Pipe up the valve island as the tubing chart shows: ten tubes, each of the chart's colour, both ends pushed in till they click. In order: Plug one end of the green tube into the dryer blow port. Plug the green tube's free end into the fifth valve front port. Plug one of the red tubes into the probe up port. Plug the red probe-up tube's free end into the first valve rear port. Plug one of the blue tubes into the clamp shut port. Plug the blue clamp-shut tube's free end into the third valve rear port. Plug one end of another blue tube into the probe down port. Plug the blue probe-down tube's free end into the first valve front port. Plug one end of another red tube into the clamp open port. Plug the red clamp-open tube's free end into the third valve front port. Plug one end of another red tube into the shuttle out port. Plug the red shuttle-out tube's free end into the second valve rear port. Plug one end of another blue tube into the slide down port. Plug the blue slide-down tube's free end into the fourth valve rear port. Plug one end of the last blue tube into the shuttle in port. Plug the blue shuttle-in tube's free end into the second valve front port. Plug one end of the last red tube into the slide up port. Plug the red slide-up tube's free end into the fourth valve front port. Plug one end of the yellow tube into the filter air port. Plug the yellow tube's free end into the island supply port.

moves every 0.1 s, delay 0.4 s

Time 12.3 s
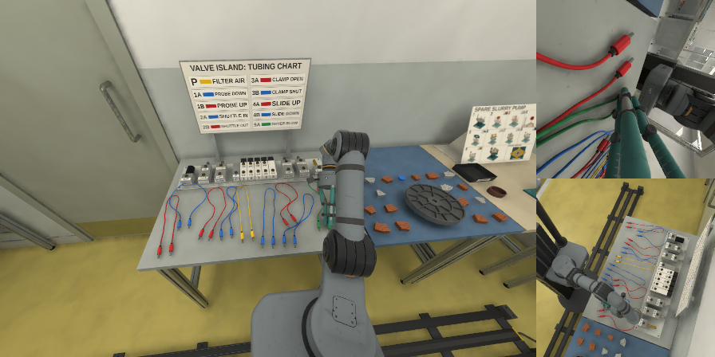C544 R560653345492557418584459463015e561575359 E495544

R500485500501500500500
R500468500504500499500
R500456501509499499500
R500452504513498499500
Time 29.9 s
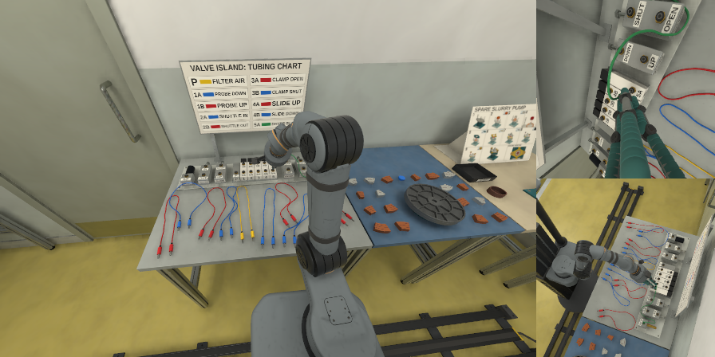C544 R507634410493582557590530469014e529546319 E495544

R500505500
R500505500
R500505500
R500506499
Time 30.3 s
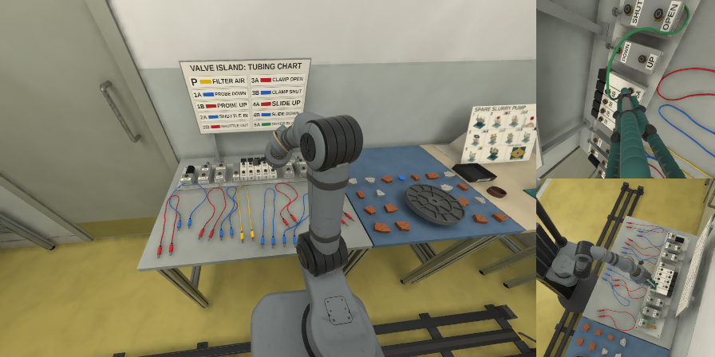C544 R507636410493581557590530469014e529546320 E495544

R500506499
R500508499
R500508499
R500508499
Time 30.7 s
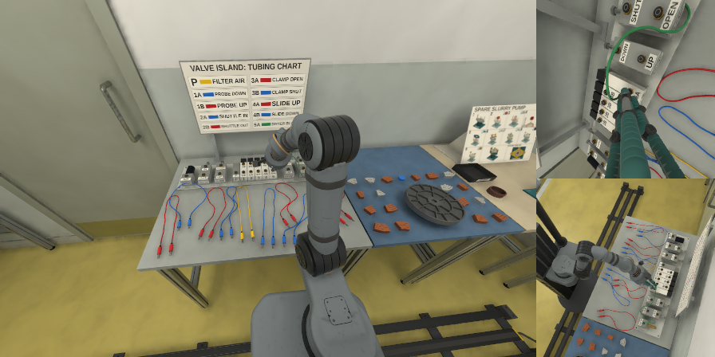C544 R507637410492581558590531469014e528546321 E495544

R500510500
R500501501500500500500
R500500500499500500500
hold
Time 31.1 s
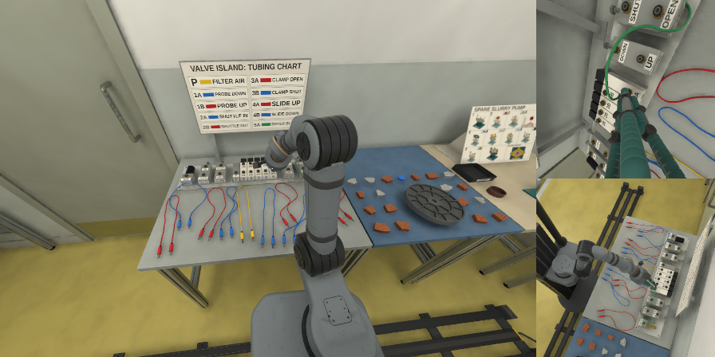C544 R507638410492580559590531469014e527547321 E495544

hold
hold
hold
R500504499499500500500
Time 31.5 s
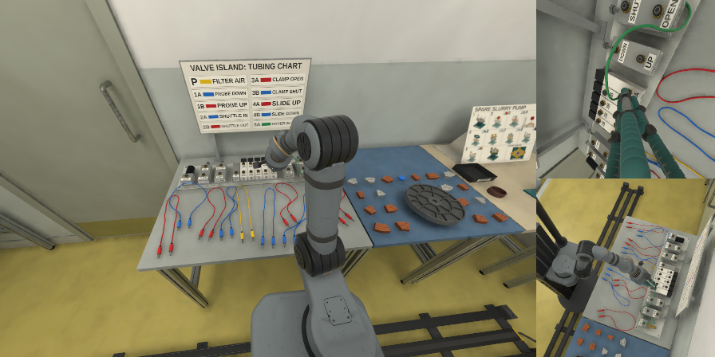C544 R507639410492581558590531469014e528547321 E495544

R500508498
R500511498
R500515498
R500518498
R500518497
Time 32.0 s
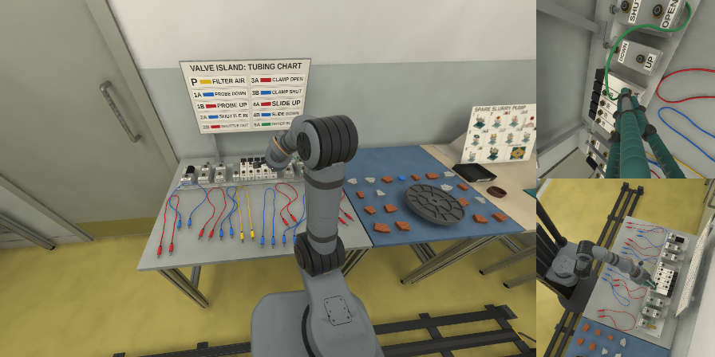C544 R507639410492580559590531470014e527547321 E495544

hold
hold
R500512498
R500506499
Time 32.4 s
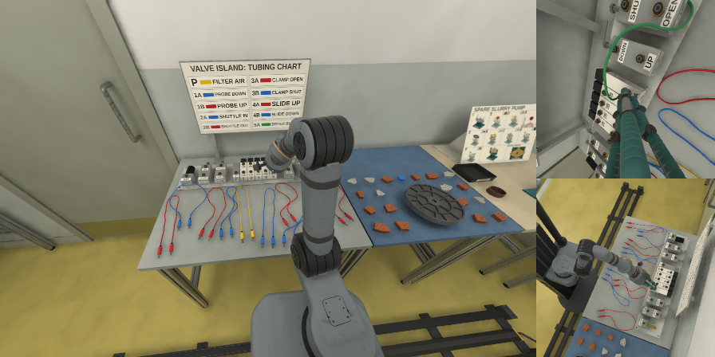C544 R507640411491579561590533471014e525547322 E495544

R500502499
R500499500
hold
hold
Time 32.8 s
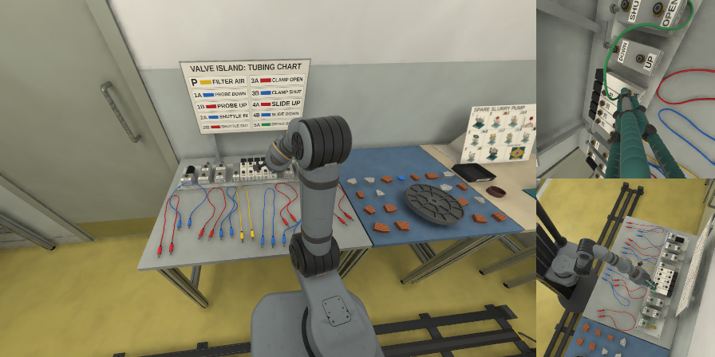C544 R507640410492580560590532470014e527547321 E495544

hold
R500499500500500500513
hold
hold
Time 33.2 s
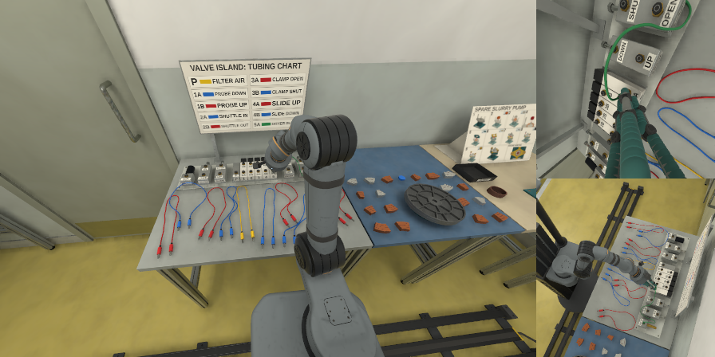C544 R507640410492581558590531469014e528547321 E495544

hold
R500500500
hold
R501492494
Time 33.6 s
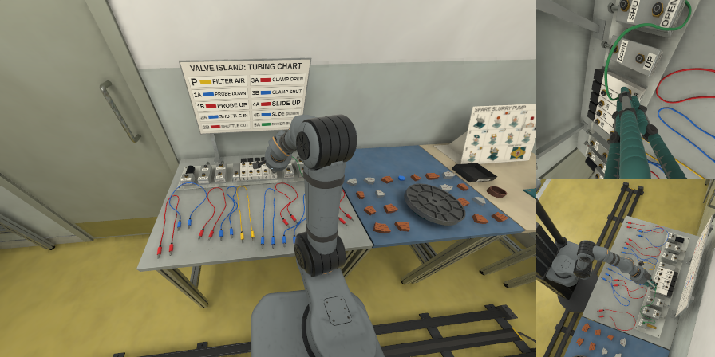C544 R507639410492581558590530469028e528547321 E495544

R502479485
R504468475499500499500
R505466468497499499500
R506472468492497499500
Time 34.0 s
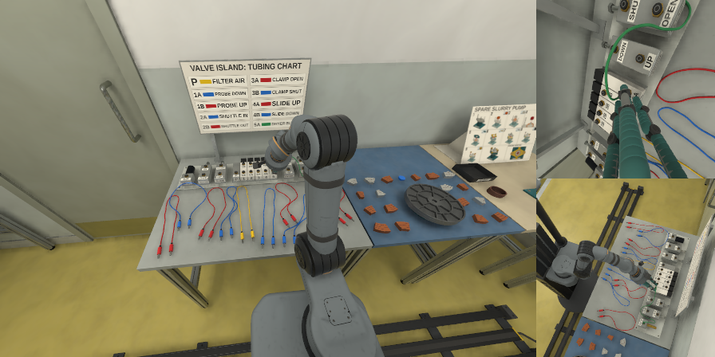C544 R507637408492581558590530469027e529546320 E495544

R507481472486496498500
R506489476482494497500
R505494477480494497500
R505498478480494497500
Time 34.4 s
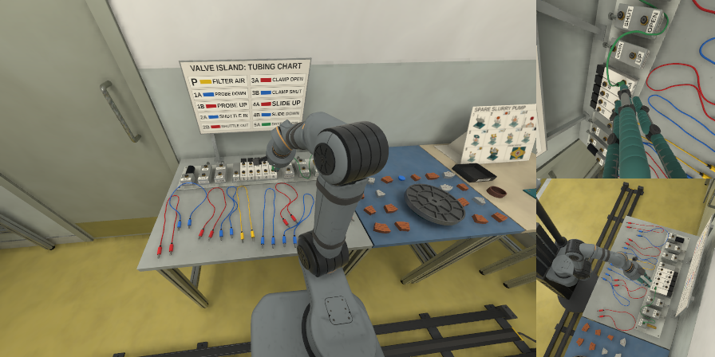C544 R509625397492584554591528469027e536544306 E495544

R506501480481494497500
R506504482482494496500
R506505483482494495500
R505507483482494494500
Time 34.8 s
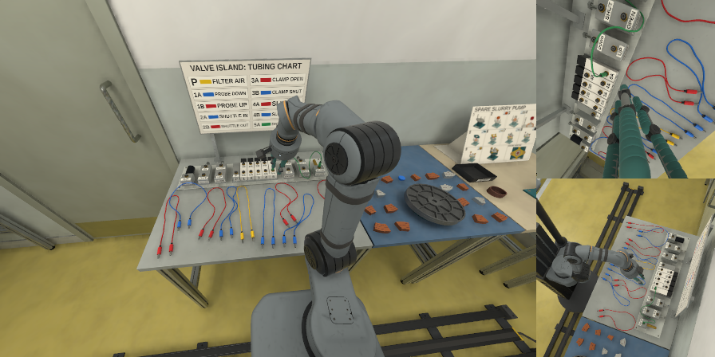C544 R512621387493595529595516472027e538544311 E495544

R505509484482494494500
R505510485482493494500
R505512487482494493500
R504513487483494493500
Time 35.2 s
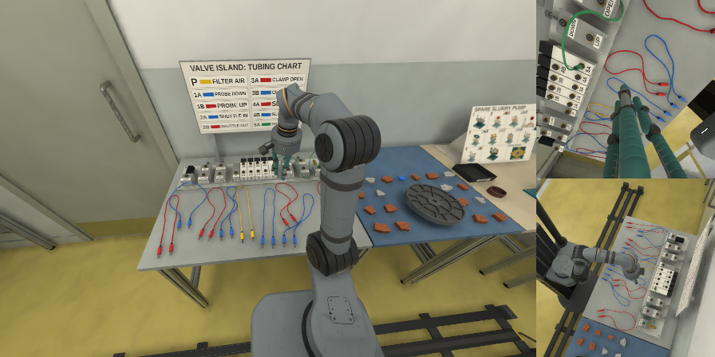C544 R514622379498600503598503478027e535547322 E495544

R504515487483494492500
R504516487483494492500
R503518487483494492500
R504519488485494492500
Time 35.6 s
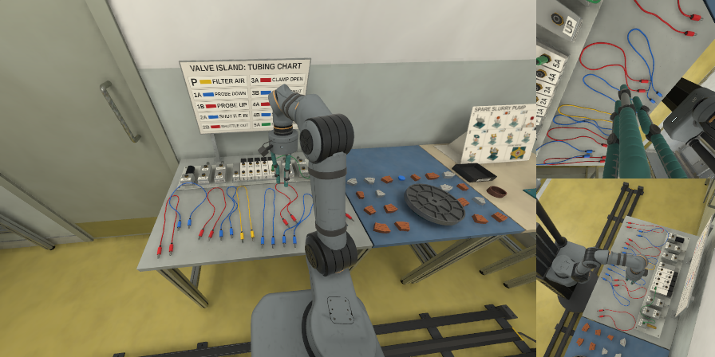C544 R517627372510596474599487490027e530553334 E495544

R504520488487494492500
R503515490491496494500
hold
R500501499499500500500
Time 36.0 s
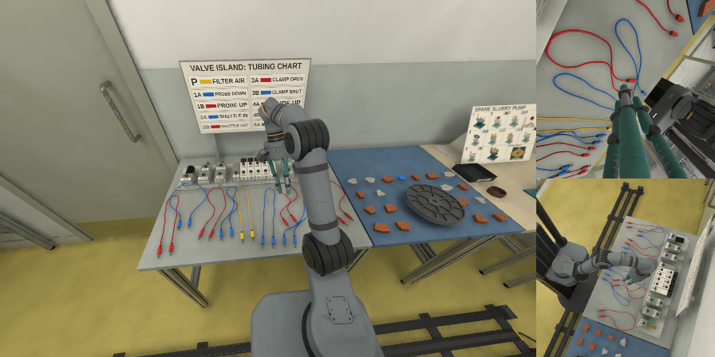C544 R518635367524586454597475504027e522561346 E495544

hold
hold
hold
hold
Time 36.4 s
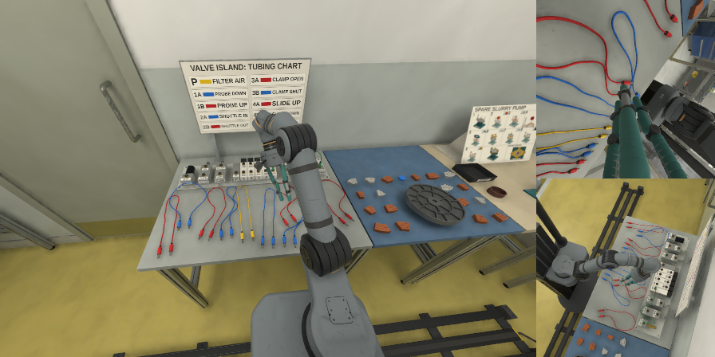C544 R519638365529582450596471508027e519565349 E495544

R505506492495500497500
R509512484490500494500
R511515482487500492500
R511516482485500491500
R510519483485500492500
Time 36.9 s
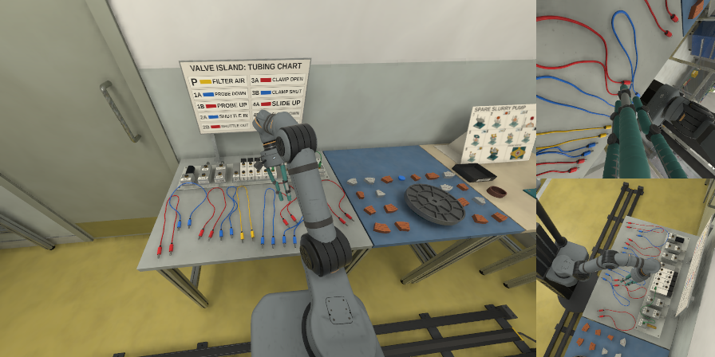C544 R519638365529581449595471508027e519566350 E495544

R508521486488500493500
R505518490493500496500
R502514495
R501508499
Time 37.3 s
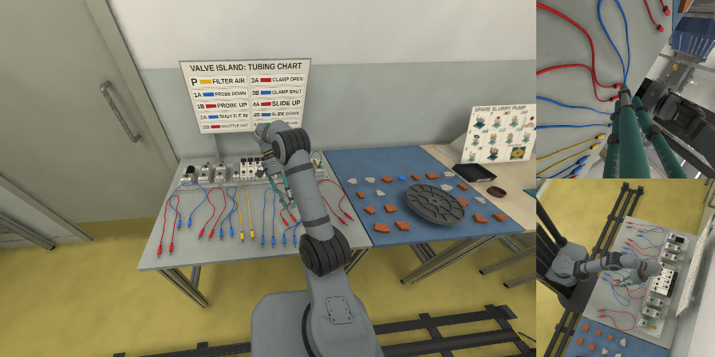C544 R524646356539563432591461516027e516575357 E495544

hold
hold
hold
hold
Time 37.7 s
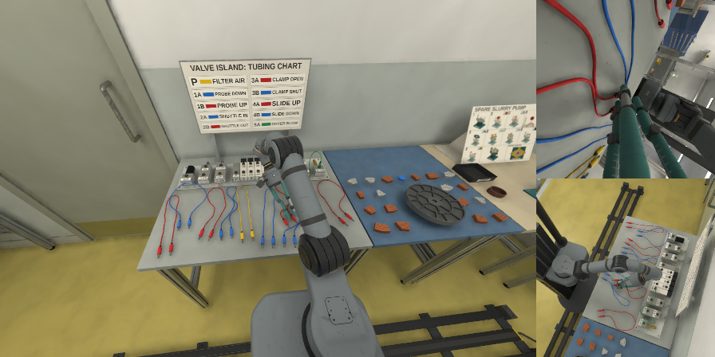C544 R526652353541556428589459519027e514581360 E495544

R500501501501500500473
R500502501
hold
hold
R500500500
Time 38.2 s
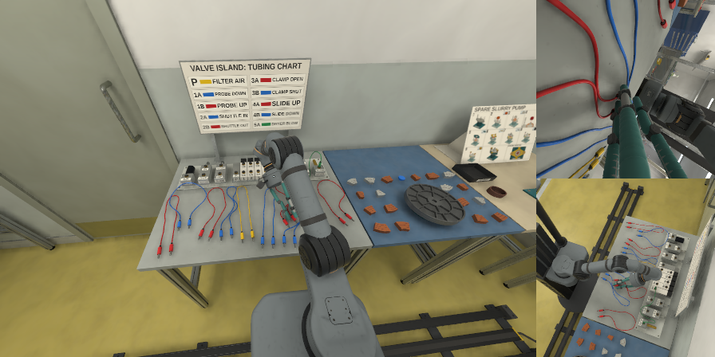C544 R526652353541557429589459518023e515580360 E495544

hold
hold
hold
hold
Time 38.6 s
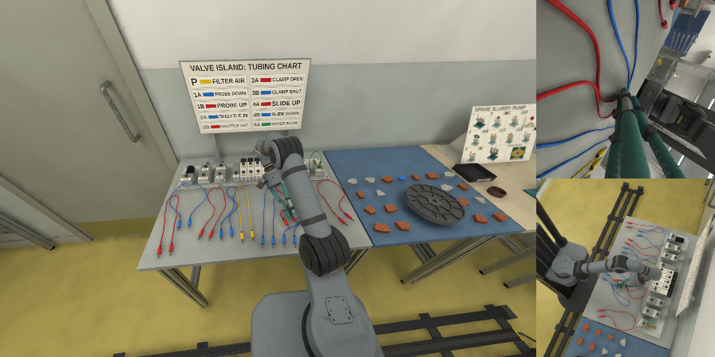C544 R526653353541557429589459518015e515580360 E495544

hold
R500484500501501501500
R500468500504501502500
R501458501509503504500
R502455503512504506500
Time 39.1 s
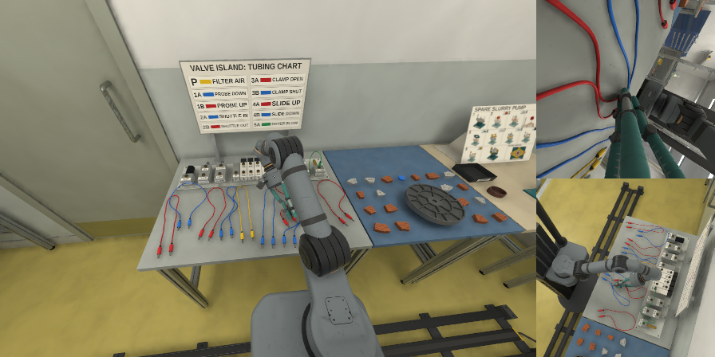C544 R526653353541557429589459518014e515580360 E495544

R503458509514505508500
R502464514515505507500
R502472519515505507500
R501478523515504507500
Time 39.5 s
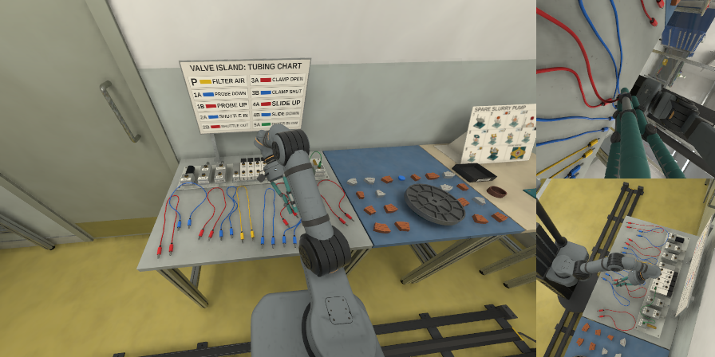C544 R526636354534569436593464509014e520566350 E495544

R501483525515504506500
R502487525516505506500
R501491525517505506500
R501492525517504506500
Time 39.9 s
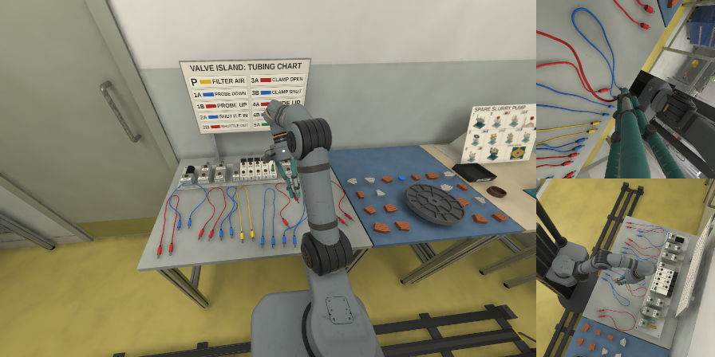C544 R526623362520585452597474496014e528557342 E495544

R501492525517504506500
R501493525518505506500e516489480
R501493524518505506500
R500493524518504506500
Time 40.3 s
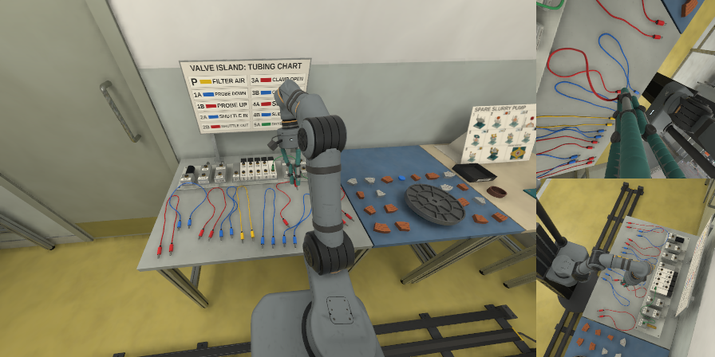C544 R527619371511595470598484485014e533553336 E495544

R499494525518504505500
R499494525518505504500
R500494525518505504500
R500495526519504504500
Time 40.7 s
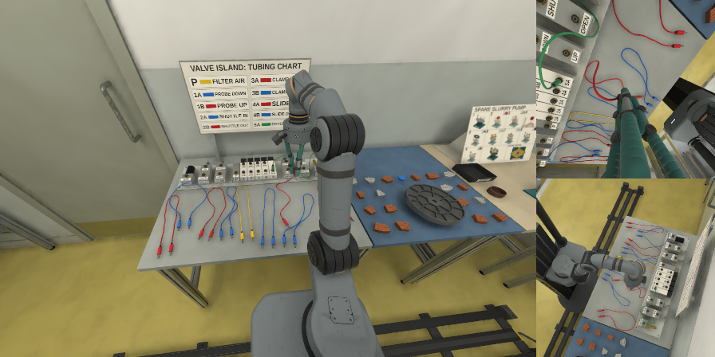C544 R527616383500600497597499475014e538549328 E495544

R500498527519504504500
R499502528518504504500
R499510530518505503500
R498520529518505503500
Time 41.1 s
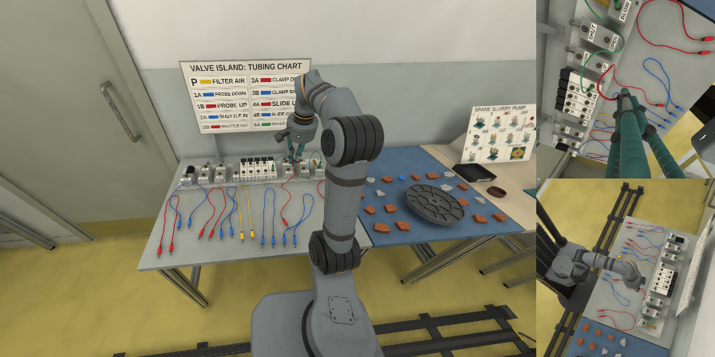C544 R527614394495597524595512470014e541546319 E495544

R497530523515503502500
R497536516512502501500
R498533510
R499525506502500501500
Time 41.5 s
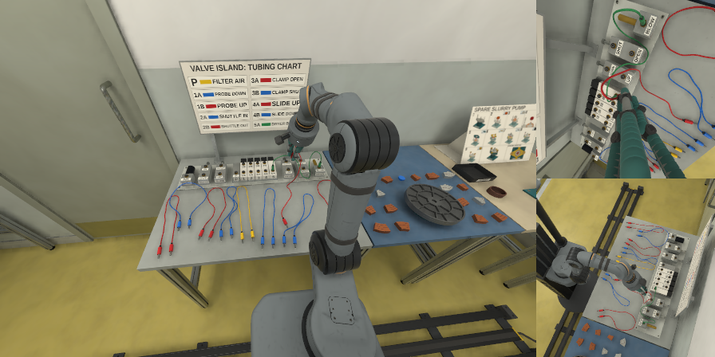C544 R527617405493589546592523468014e542545314 E495544

R499514503
R500505500
hold
hold
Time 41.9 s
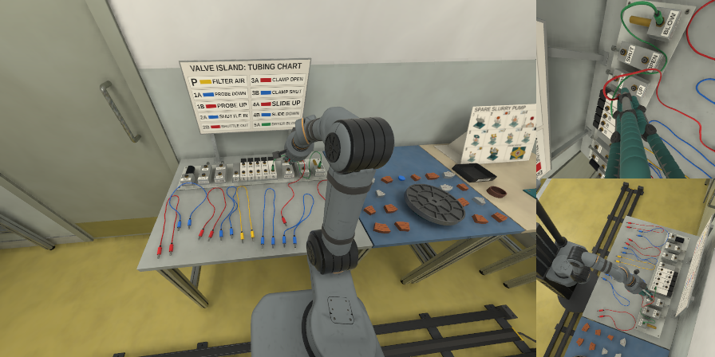C544 R526631412493581558590529469014e540545318 E495544

hold
hold
hold
hold
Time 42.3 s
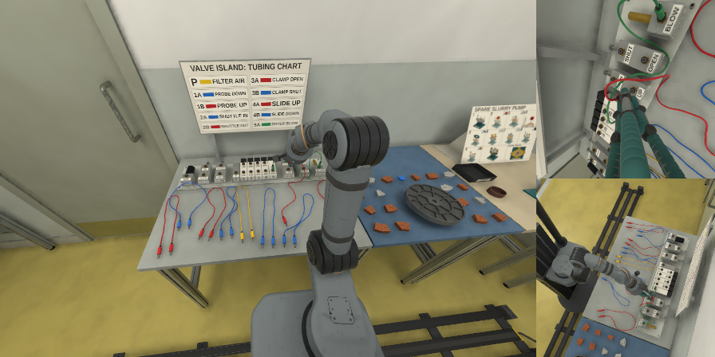C544 R526633412493581558590530469014e540546319 E495544

R500501500
R500504500
R500506500
R500506500
R500505499
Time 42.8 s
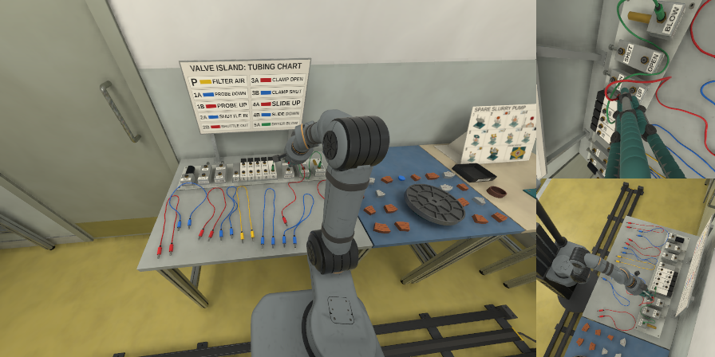C544 R526633412493581558590530469014e540546319 E495544

R500505499
R500505500
R500505500
R500505500
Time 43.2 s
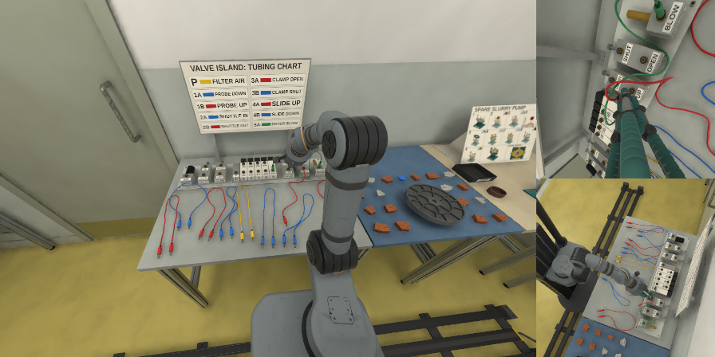C544 R526635412493581558590530469014e540546320 E495544

R500505500
R500505500
R500505500
R500506500
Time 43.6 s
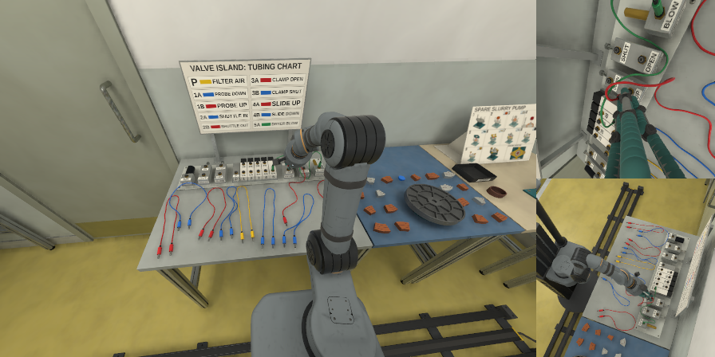C544 R526637412493581558590530469014e539546321 E495544

R500507500
R500508500
R500508500
R500510500
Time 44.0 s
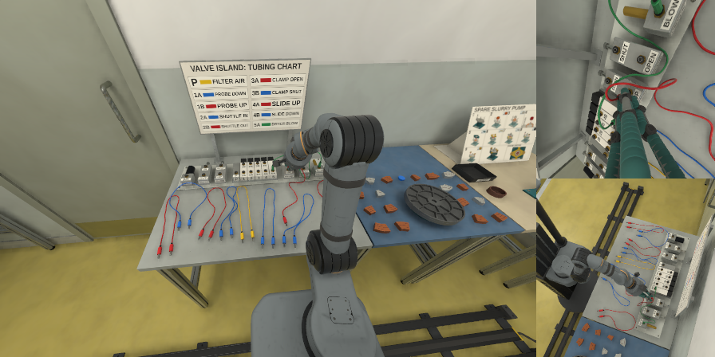C544 R526639413493581558590530469014e539546322 E495544

R500501501500500500500
R500500501499500500500
hold
hold
